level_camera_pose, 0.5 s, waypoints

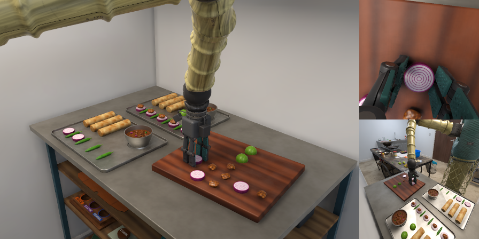R 51 596 960, 0 100 0, 77 0 63, 44. Base. Camera 639, 0 43 90, 100 0 0
R513649490500600500577500563044 B500500500

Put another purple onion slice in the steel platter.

R508639493500600500577500563043 B501500499
